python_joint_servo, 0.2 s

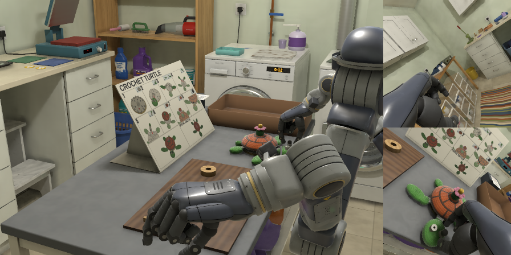R joints 42 2 -39 123 9 -88 -10, 415 -191 52, 0 0 -100, 99 17 0, 14, tips 15 27 124, 15 68 126, 6 44 72, -10 42 63, -22 40 58. L joints 93 36 9 102 47 -90 -38, 179 679 225, 36 34 -87, -64 -59 -50, 27, tips 15 -18 124, 15 -76 125, 7 -44 74, -10 -40 66, -21 -39 60. Torso joints 553. Base. Camera -176 1064 597, 59 -73 -35, -78 -63 0
right.servo_j([0.741, 0.038, -0.681, 2.141, 0.162, -1.538, -0.173])
right.gripper.move(0.014)
right.move_thumb(0.015, 0.027, 0.124)
right.move_index(0.015, 0.068, 0.126)
right.move_middle(0.006, 0.044, 0.072)
right.move_ring(-0.010, 0.042, 0.063)
right.move_little(-0.022, 0.040, 0.058)
left.servo_j([1.615, 0.621, 0.163, 1.775, 0.821, -1.570, -0.661])
left.gripper.move(0.027)
left.move_thumb(0.015, -0.018, 0.124)
left.move_index(0.015, -0.076, 0.125)
left.move_middle(0.007, -0.044, 0.074)
left.move_ring(-0.010, -0.040, 0.066)
left.move_little(-0.021, -0.039, 0.060)
torso.move(0.553)
base.move(0.000, 0.000, 0.000)

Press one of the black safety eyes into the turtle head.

right.servo_j([0.747, 0.025, -0.675, 2.162, 0.163, -1.534, -0.186])
right.move_index(0.015, 0.067, 0.126)
right.move_middle(0.006, 0.043, 0.073)
right.move_ring(-0.010, 0.041, 0.064)
right.move_little(-0.021, 0.039, 0.059)
left.move_index(0.015, -0.075, 0.125)
left.move_little(-0.022, -0.040, 0.059)
